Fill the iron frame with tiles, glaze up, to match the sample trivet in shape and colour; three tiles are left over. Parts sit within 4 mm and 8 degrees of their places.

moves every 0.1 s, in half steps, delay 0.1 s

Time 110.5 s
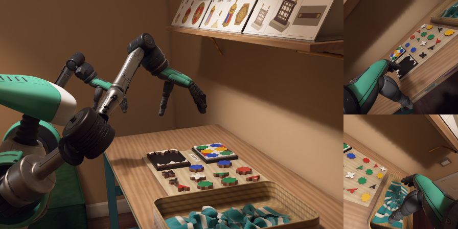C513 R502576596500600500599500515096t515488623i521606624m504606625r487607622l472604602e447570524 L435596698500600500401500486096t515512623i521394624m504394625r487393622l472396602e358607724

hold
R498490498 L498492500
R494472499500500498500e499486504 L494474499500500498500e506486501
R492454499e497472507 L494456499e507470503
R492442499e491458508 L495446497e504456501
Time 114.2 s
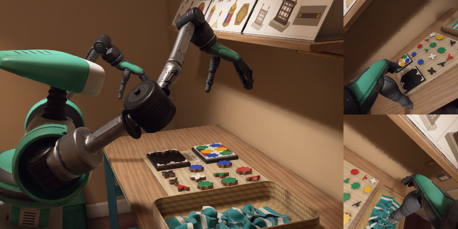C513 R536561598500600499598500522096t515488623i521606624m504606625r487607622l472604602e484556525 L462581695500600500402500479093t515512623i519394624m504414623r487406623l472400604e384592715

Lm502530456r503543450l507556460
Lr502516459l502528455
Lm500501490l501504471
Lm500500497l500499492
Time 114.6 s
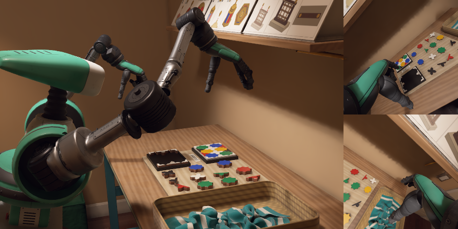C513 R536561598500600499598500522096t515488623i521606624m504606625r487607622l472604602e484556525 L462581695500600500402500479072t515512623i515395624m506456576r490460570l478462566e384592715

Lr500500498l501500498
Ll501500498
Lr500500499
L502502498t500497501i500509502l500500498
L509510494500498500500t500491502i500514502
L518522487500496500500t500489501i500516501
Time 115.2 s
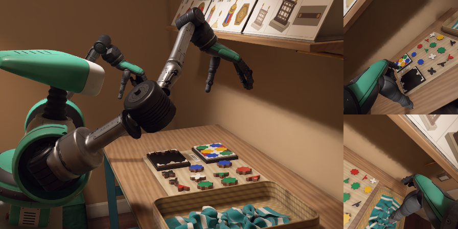C513 R536561598500600499598500522096t515488623i521606624m504606625r487607622l472604602e484556525 L462581695500600500402500479070t515512623i515397624m506456574r490460566l479461560e384592715

L531536478500494500500t500488500i500512500
L542548472500490500500t500490500i500511500
L551558466500488500500t500489500i500511500
L556566461500488498500t500488500i500504500
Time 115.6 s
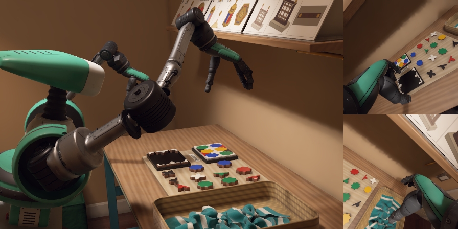C513 R536561598500600499598500522096t515488623i521606624m504606625r487607622l472604602e484556525 L469588691499600500403499474046t515497624i515416626m506456574r490460566l479461560e385592715

L558568461500488498500t500490500i500504500
L558568461500488498500t500498500i500506500
L560568461500486498500t501488499i502519497m500500497r500500498l500499498
L560568461500486498500t500498500i500501500m500501500r500500499l500499500
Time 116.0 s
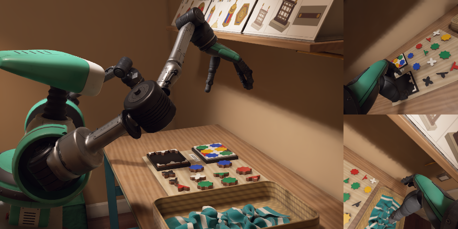C513 R536561598500600499598500522096t515488623i521606624m504606625r487607622l472604602e484556525 L481603682499600500406499465031t515486625i515423626m506456574r490460566l479461560e389585716

L560568461500488498500t500492499i500503499m500501500
L560568461500488498500t499502500i499491501m500500502r500500501l501500501e569450486
L560568461500486498500
L560568461500486498500
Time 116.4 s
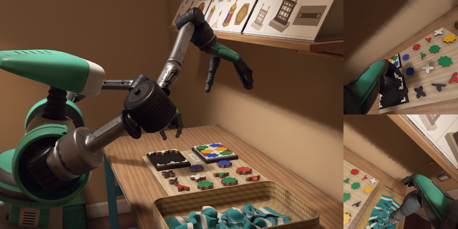C513 R536561598500600499598500522096t515488623i521606624m504606625r487607622l472604602e484556525 L494619674499600500410499457021t515479624i516429625m506457574r490460565l479460559e402572714

L560568461500488498500t500502500
L558566463500488498500
L553560466500488498500
L546550471500490498500
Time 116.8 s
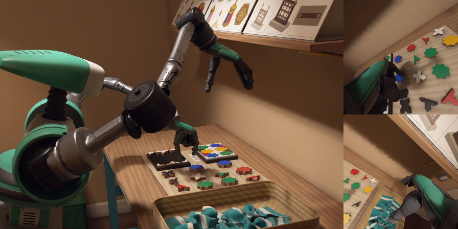C513 R536561598500600499598500522096t515488623i521606624m504606625r487607622l472604602e484556525 L507634665499600500414499448027t515482624i515424625m506456575r490460566l479461560e421564706

L533538478500492498500e553510476
R498498500 L522524486
L511510494500498498500
L504502497
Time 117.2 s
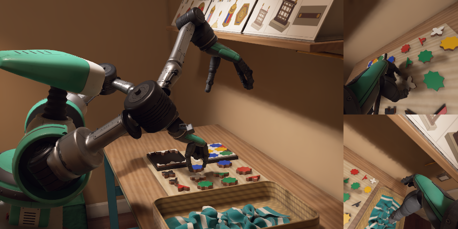C513 R536561598500600499598500522096t515488623i521606624m504606625r487607622l472604602e484556525 L514643660499600500417499444027t515483624i515424625m506456575r490460566l479461560e433565701

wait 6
L498498500
hold
hold
hold
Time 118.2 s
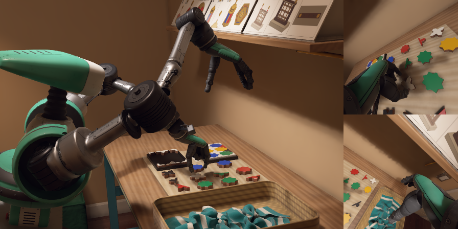C513 R536561598500600499598500522096t515488623i521606624m504606625r487607622l472604602e484556525 L515643660500600500418500443027t515483624i515424625m506456575r490460566l479461560e434565700

L498500500
L494504499
L491506497
L493508497
L496508499
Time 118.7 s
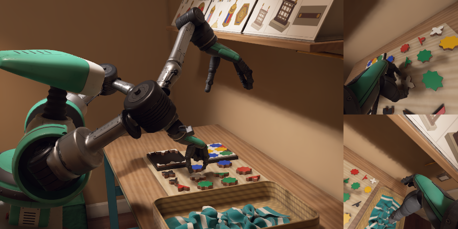C513 R536561598500600499598500522096t515488623i521606624m504606625r487607622l472604602e484556525 L514644660500600500418500443027t515483624i515424625m506456575r490460566l479461560e434565701

L498510498
L500510500
L500510500
L500510500
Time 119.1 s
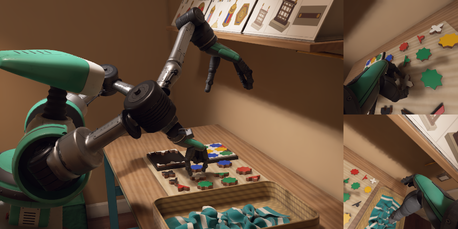C513 R536561598500600499598500522096t515488623i521606624m504606625r487607622l472604602e484556525 L513647660500600500418499443027t515483624i515424625m506456575r490460566l479461560e434566701

L500512500
L500512500
L500510500
L500510500
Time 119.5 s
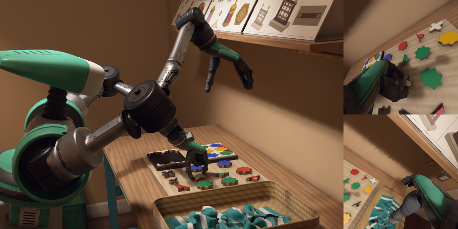C513 R536561598500600499598500522096t515488623i521606624m504606625r487607622l472604602e484556525 L513649660500600500418499443027t515483624i515424625m506456575r490460566l479461560e435567700

L500510500
L498510500
L498510500
L500510500
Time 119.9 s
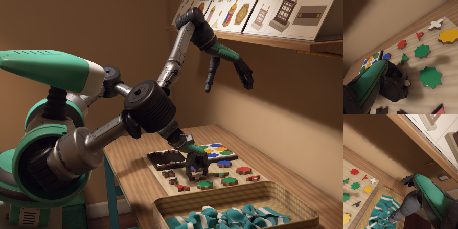C513 R536561598500600499598500522096t515488623i521606624m504606625r487607622l472604602e484556525 L513652660500600500418500443027t515483624i515424625m506456575r490460566l479461560e436567700

L500500500i500499500
hold
L500500500
hold
